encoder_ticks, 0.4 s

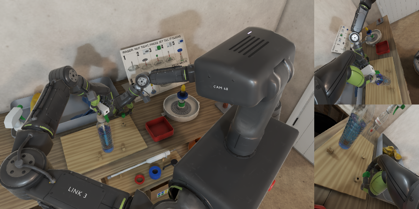R joints 77 34 -94 68 108 -40 -41, 600 -126 881, 7 3 -100, 46 88 6, 6, tips 18 31 107, 18 60 108, 6 46 63, -10 43 56, -22 42 51. L joints 97 26 -87 78 116 -68 -39, 520 20 1087, 0 1 -100, -4 100 1, 22, tips 16 -27 124, 22 -64 125, 4 -64 125, -12 -63 122, -27 -61 109. Torso joints 453. Base. Camera -39 350 1694, 48 -55 -68, -75 -67 1
2926,2434,973,2826,3279,1596,1578,6,18,31,107,18,60,108,6,46,63,-10,43,56,-22,42,51,3147,2344,1064,2933,3369,1276,1608,22,16,-27,124,22,-64,125,4,-64,125,-12,-63,122,-27,-61,109,453,0,0,2048

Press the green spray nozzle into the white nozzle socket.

3005,2480,915,2989,3188,1577,1526,0,18,39,102,20,49,103,6,45,63,-11,44,55,-22,42,51,3145,2345,1063,2935,3368,1280,1607,7,14,-59,111,20,-44,118,5,-54,121,-12,-58,121,-26,-58,108,454,0,0,2048
